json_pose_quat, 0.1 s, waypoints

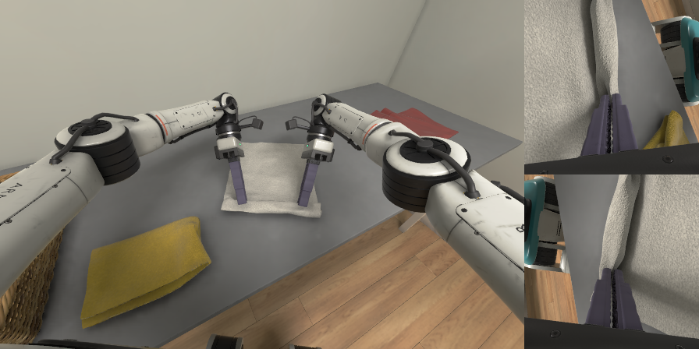R 470 -74 810, -66 16 -73, 75 5 -66, 4. L 461 95 809, -64 -25 -73, -74 -5 67, 4. Base. Head 6 46. Camera 150 8 1235, 69 7 -72, 10 -100 0
{"right": {"position": [0.470, -0.074, 0.810], "rotation": [0.311, -0.662, -0.654, 0.191], "gripper": 0.004}, "left": {"position": [0.461, 0.095, 0.809], "rotation": [0.327, 0.704, -0.607, -0.172], "gripper": 0.004}, "base": [0.000, 0.000, 0.000], "head": [0.099, 0.799]}

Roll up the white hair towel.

{"right": {"position": [0.470, -0.074, 0.812], "rotation": [0.310, -0.662, -0.655, 0.192], "gripper": 0.019}, "left": {"position": [0.461, 0.095, 0.810], "rotation": [0.324, 0.705, -0.608, -0.170], "gripper": 0.018}}
